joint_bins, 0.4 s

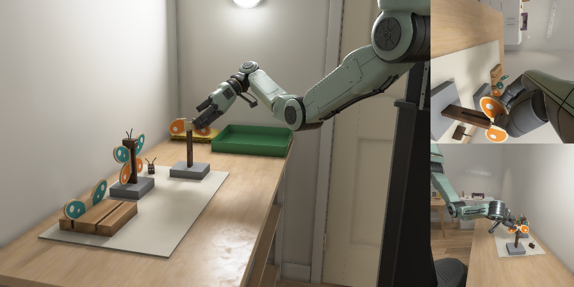R joints 94 50 61 64 -109 -141, 235 -671 199, 62 -47 -63, 61 79 0, 0, tips 20 49 147, 30 69 149, 8 68 149, -13 52 68. Torso joints 590. Base. Camera 858 577 521, -46 -84 -27, -88 48 0

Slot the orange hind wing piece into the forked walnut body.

128 125 124 126 131 122 0 128 128 128 128 128 128 128 128 128 128 128 128 128 128 128 128
